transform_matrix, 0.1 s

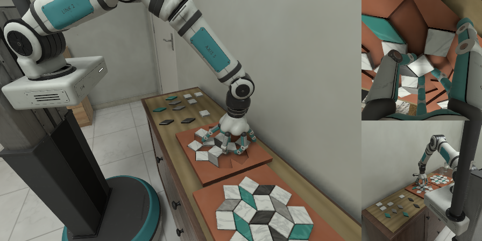R 672 -112 840, -3 0 -100, -8 -100 1, 47, tips 0 -32 147, 100 -33 139, 18 26 147, -19 25 147, -100 -32 139. Base. Camera 486 -600 1315, 0 82 -57, 100 -4 -6
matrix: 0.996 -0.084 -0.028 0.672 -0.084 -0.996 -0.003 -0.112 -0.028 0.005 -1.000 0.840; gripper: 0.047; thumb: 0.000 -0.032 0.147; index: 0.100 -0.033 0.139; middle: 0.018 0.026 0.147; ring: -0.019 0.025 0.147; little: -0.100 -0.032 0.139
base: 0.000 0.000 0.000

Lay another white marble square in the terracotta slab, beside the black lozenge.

matrix: 0.996 -0.084 -0.028 0.672 -0.084 -0.996 -0.004 -0.112 -0.028 0.006 -1.000 0.840; gripper: 0.033; thumb: 0.000 -0.030 0.146; index: 0.100 -0.032 0.138; middle: 0.018 0.024 0.146; ring: -0.019 0.023 0.146; little: -0.100 -0.033 0.139
